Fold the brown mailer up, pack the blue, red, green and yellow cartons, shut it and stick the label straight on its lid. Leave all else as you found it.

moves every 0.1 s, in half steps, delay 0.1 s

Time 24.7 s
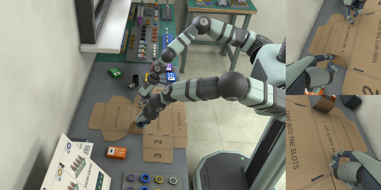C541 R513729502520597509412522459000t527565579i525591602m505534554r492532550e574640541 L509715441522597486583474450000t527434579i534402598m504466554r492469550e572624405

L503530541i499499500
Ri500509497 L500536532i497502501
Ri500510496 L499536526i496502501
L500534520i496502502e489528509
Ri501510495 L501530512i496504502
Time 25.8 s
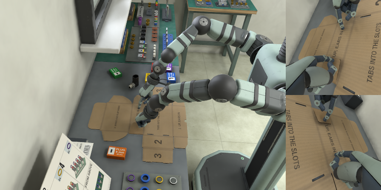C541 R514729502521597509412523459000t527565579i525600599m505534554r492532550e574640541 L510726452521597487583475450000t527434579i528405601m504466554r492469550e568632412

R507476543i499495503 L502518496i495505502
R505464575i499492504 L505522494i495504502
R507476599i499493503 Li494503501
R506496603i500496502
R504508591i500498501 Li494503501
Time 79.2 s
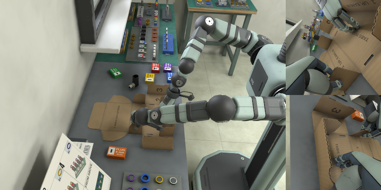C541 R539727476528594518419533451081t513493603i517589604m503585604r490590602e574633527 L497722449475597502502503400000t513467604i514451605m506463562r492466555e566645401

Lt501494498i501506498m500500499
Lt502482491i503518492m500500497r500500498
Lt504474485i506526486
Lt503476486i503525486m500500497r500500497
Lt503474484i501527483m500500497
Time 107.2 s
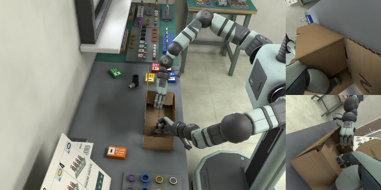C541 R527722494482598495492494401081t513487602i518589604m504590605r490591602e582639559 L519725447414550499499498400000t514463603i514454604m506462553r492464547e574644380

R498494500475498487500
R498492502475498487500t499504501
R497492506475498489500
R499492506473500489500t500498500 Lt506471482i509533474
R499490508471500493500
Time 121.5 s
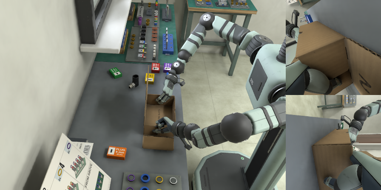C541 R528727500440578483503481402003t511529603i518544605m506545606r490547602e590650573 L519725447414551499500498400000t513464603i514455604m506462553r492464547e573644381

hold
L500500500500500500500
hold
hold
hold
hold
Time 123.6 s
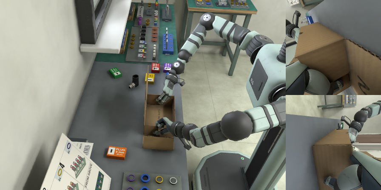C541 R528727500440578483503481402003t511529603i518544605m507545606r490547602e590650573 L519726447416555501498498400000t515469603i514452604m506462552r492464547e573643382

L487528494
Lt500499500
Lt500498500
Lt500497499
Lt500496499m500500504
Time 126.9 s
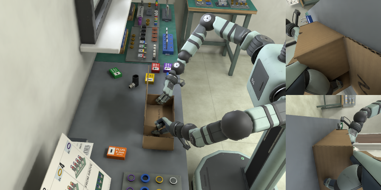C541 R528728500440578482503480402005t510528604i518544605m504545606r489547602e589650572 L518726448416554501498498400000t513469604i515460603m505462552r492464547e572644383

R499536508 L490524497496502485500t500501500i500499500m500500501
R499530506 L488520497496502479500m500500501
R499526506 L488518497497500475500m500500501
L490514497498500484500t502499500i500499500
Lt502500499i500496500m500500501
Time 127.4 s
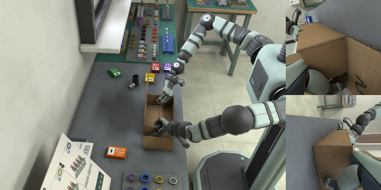C541 R528728500440578483503481402005t510528604i518544605m504545606r489547602e590650573 L517728447425566500497496400000t511473604i515459603m505461551r492464547e573639385

Lt502503499i499492501m500502503r500501502
Lt501503500i498490502m500503505r500502506
Lt501503500i498491502m500503506r500501506
Lm500500506r500501506
L498488502500500486500t500505500i499493500r500501507
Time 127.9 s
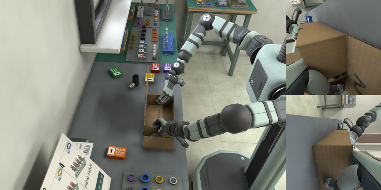C541 R528727500440578483503481402005t510528604i518544605m504545606r489547602e590650573 L517729447427568500497496400007t513476604i513450605m505464556r492466551e572639385

L500466502498500468500t500504500m500500502r500501504e511456505
L500450502497500457500t500502500m500500502r500500501
L500448498496500451500m500500502
L501448490498502451500
L502452480502502452500
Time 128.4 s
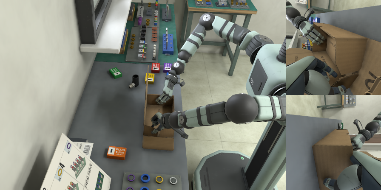C541 R528727500440578483503481402005t510528604i518544605m504545606r489547602e590650573 L517720447449586498496496400014t513480604i512443605m505464561r492466556e575629387

L507458460509500453500m500500501
L511464441517500454500
L513468425521502456500
L513470419523502458500
L511480439518500468500
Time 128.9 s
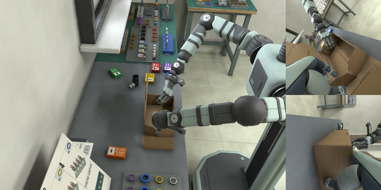C541 R528727500440578483503481402005t510528604i518544605m504545606r489547602e590650573 L521709435488599509495509400014t513479604i512443605m505464562r492466555e579629381

L507492473
hold
hold
hold
hold
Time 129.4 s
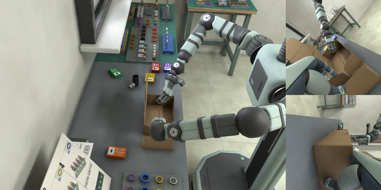C541 R528727500440578483504481402005t510527604i518544605m504545606r489547602e590650573 L523707427502598517497517402014t513479604i512443605m505464562r492466555e580632376

hold
L502502502
hold
L500500502
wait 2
Li500499500
Lt499504502i500494502m500500505r500501501
Lt499513502i501486502m499494521r500502513
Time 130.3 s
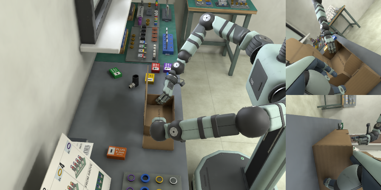C541 R528727500440578483504481402005t510527604i518544605m504545606r489547602e590650573 L523707427502598517497517402014t513480604i512442605m505464562r492466555e580632376

Lt499524501i501476500m497473538r499491534
Lt500526498i504476498m499452537r497458545
Lt501520497m500453523r498444534
Li502491498m499472506r499452514
Li502496499m500486500r500479501
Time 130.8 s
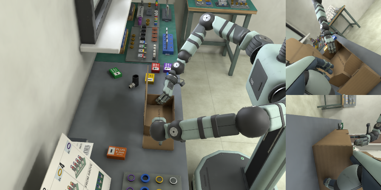C541 R528727500440578483504481402005t510527604i518544605m504545606r489547602e590650573 L523707427502598517497517402079t513508604i516414605m504419606r489426604e580632376

Lr500491499
Lt500501500
L500506500t499494501i500502501m500502500r500500499
L498528500t500490501i500505501m500507500r500506499
L496550500500500502500t500488501i500508501m500510500r500510500
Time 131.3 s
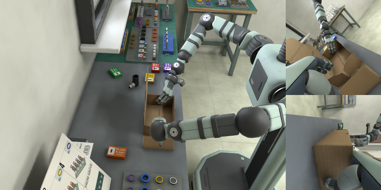C541 R528727500440578483504481402005t510527604i518544605m504545606r489547602e590650573 L523707427502598517497517402081t513510603i518411604m504411605r489411603e580632376

L496558502t500490501i500510501m500511500r500510500
L498554502i500510500m500511500r500511500
L500552500t500497499i500511500m500511500r500511500
L500548500t500498498i500510500m500511500r500511500
L500530500t500495499i500511500m500512500r500511500
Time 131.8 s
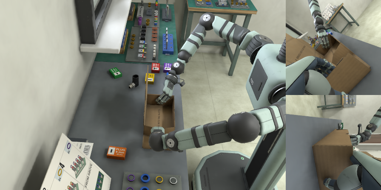C541 R528727500440578483504481402005t510527604i518544605m504545606r489547602e590650573 L523722427501599517497517402056t513496605i517427605m504429606r489428602e576640378

L500510502t500491500i500511500m500511500r500511500
Lt500489500i500510500m500505500r500505500
Lt500489500i500505500m500504500r500504500
Lt500497499i500503499m500502499r500502500
Lt501485497i500511497m500507498
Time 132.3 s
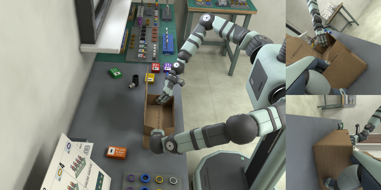C541 R528727500440578483504481402005t510527604i518544605m504545606r489547602e590650573 L523725427501599517497517402031t513484605i517440606m504440606r489439602e575642378

Lt500499500i500501500m500501500
Lt500497501i500502501m500503501r500504500
Lt499499501i500501501m500503501r500505500
Li500504500m500505500r500505500
Lt500495500i500505500m500506500r500505500
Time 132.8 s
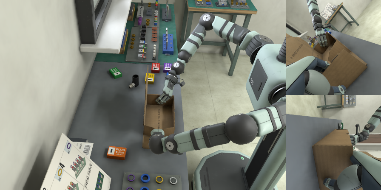C541 R528727500440578483504481402005t510527604i518544605m504545606r489547602e590650573 L523725427501599517497517402020t513479605i517446605m504445606r490444602e575642378

Lt500495500i500505500m500505500r500505500
Li500504500m500505500r500505500
Lt500495500i500505500m500506500r500505500
Lt500495500i500505500m500505500r500506500
Lt500495500i500505500m500506500r500506500
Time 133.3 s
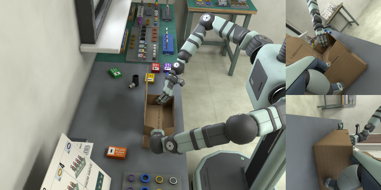C541 R528727500440578483504481402005t510527604i518544605m504545606r489547602e590650573 L523725427501599517497517402007t513472605i517452605m504453606r489451602e575642378

Lt500495500i500505500r500506500
Lm500502499
Lt502483493i500509496m500505497r501503498
Lt504469483i499517490m500508494r501506497
Lt506462475i498520487m501511493r501507497
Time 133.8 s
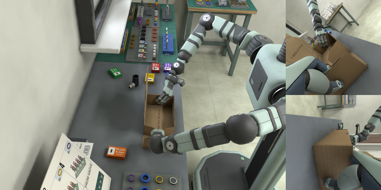C541 R528727500440578483504481402005t510527604i518544605m504545606r489547602e590650573 L523724427501599517497517402000t513469605i518458606m504457605r489456603e575642378

Lr501506497
Lt506463476i498521488m502512493r501507497
Lt506464477
hold
hold
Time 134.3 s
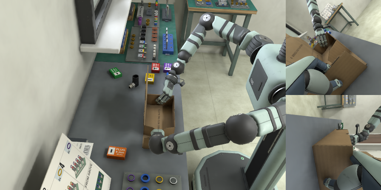C541 R528727500440578483504481402005t510527604i518544605m504545606r489547602e590650573 L523725427501599517496517402000t512467604i518458605m504457605r489456603e575642378

L500490500492500501500t505469483i498517491m500510495
L500478500482500502500t503475488i499513494m500508497r501506497
L501472510476500501500t503479491i499511495m499507497
L501470522472500501500t502482492i499510496m499506497r501505498e498450538
R499526506502502502500 L501470530468500500500t502483493i500508496m499505497r501504498
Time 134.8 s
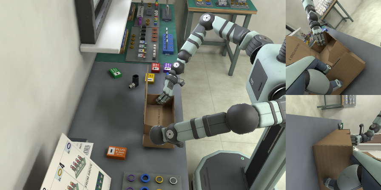C541 R528727500440578482504481402005t510528604i518545605m504545606r489547602e590650573 L523720428500600504496504400000t513468604i518458605m504457605r489457602e575635382

L502472534466498500500t502484494i499507497m500504498r501503499
L503474541468498502500t502485494i500506497
L503478543468500502500t502486495i500505498
L503484543470500501500m501503498
L503488541472500501500t502486495
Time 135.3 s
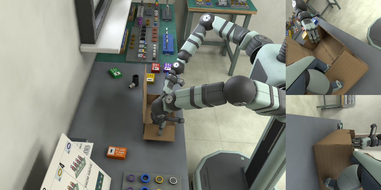C541 R528727500440578482504480402005t511528604i518545605m504545606r489547602e590650573 L524713436499596473496473404000t512469604i517458605m503457605r489456603e574622398

L504494537476500501500i500505498
L502496532482500500500t502487496
L502500520490500499500m500503499
hold
hold
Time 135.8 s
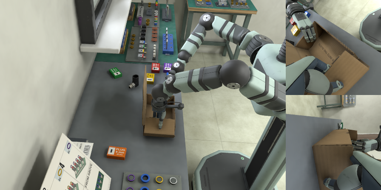C541 R528727500440578483503481402005t511528604i518545605m504545606r489547602e590650573 L524711442499590457497457410000t512470605i518458605m503457605r489457603e574619413

hold
L495500487512500499500t501493498i500502499m500501499r500502499
L493500475520500498500t500501500i499500500m501500500r500501500
L491500471524500499500i500499500m500499500r500499500
L493502477526500499500
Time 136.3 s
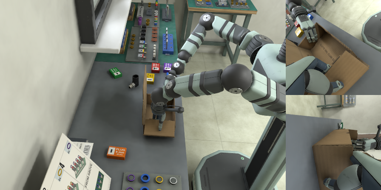C541 R528727500440578483503481402005t511528604i518545605m504545606r489547602e590650573 L523711439499594465497465406001t513471605i518457605m503457606r489456603e574619408

L496502481526500499500t499500500i500499500m500499500r500498500
L498500482524500499500t499501500i500498500m500498500
L498500480524500499500t500505500i500495500m500495500r500495500
L498502482524500499500t500507499i500490500m500489499r501493499
L498504484522500499500t500509499i500487500m500487499r501488500
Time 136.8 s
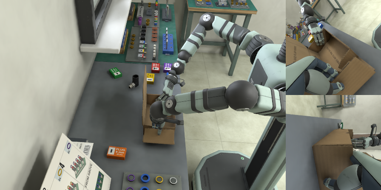C541 R528727500440578483503481402005t511528604i518545605m504545606r489547602e590650573 L523712435500599487496487401008t512474605i518454605m503453606r489453603e575624394

L497508488522500499500t500510500i500486501m500487500r500486500
L497510490524500499500t500511500i500487500m500488500r500490500
L499510488524500499500t501512500i500488500m500488500r500490500
L499510488524500499500t500512500i500488500m500488500r500488500
L497508490524500499500t500512500i500488500m500488500r500487500
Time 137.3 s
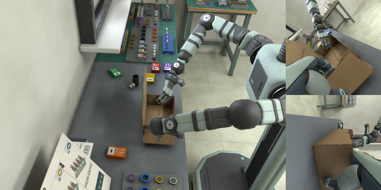C541 R528727500440578483503481402005t511528604i518545605m504545606r489547602e590650573 L522714432501600509496509400042t512489604i518434605m503434605r490436603e576632383

L497508490522500499500t500512500i500488500m500488500r500486499
L499508490522500499500t500512500i500489500m500489500r500487499
L499510490522500499500t500512499i500492500m500489500r500488500
L499512494520500500500t500509498i500492499m500489500r500491500
L498512498520498500500i500493499r500494500
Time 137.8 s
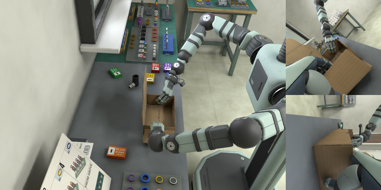C541 R528727500440578483503481402005t511528604i518545605m504545606r489547602e590650573 L522716430502595530496530405077t512507604i518417605m503417605r489416602e577642375

L498512498520498498500i500494499r500495500
L498514496520500498500r500497500
L500514496520500498500
L500512496520500498500
L498510496518500500500
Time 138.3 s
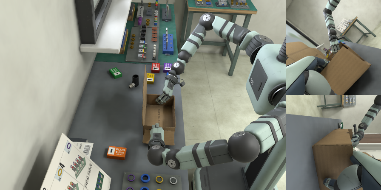C541 R528727500440578483503481402005t511528604i518545605m504545606r489547602e590650573 L522719429502588547497547412081t512510603i518411604m503411605r489410602e578654371

L500510502514500500500
L501510508512500499500
L501510510510500499500
L501510510510500499500
L499508512508500499500
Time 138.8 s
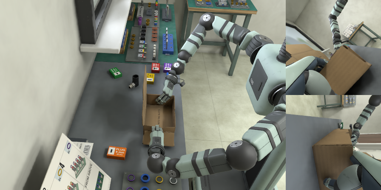C541 R528727500440578483503481402005t511528604i518545605m504545606r489547602e590650573 L522721430502582557497558418081t512510603i518411604m503411605r489410602e579664370

L500506514508500499500
L501498528
L503490541502500500500
L502480536
L502476520
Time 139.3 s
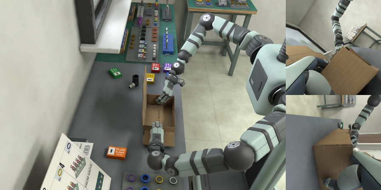C541 R528727500440578483503481402005t511528604i518545605m504545606r489547602e590650573 L523721437503579561497562421081t512511603i518411604m503411605r489410602e578666372

L502474514502500500500
L500474516506500499500
L500476520508500499500t501500500
L501480522508500499500
L503482527508500501500t501499500
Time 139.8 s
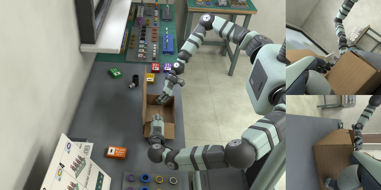C541 R528727500440578483503481402005t511528604i518545605m504545606r489547602e590650573 L523714442503576565498565424081t513511603i518411604m503411605r489410602e578664371

L503486530510500501500
L503488530512500499500t500498500
L501488526516500498500t500497501
L502490520516500498500t500496501
L500494514514500500500t501494502
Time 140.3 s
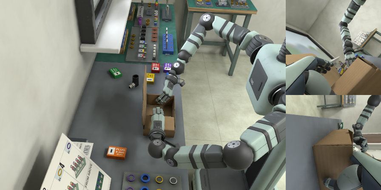C541 R528727500440578483503481402005t511528604i518545605m504545606r489547602e590650573 L523710448503569573498573432081t513511602i518411604m503411605r489410602e578667373

L501498510
L501500508504500500500t501494501
hold
L500500504
Lt500499500
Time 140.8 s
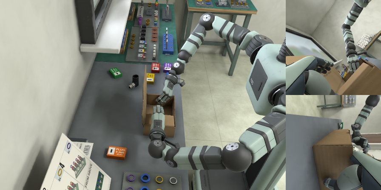C541 R528727500440578483503481402005t511528604i518545605m504545606r489547602e590650573 L524709450503565576497576435081t513506603i518411604m503411605r489410602e578670373

hold
hold
hold
hold
hold
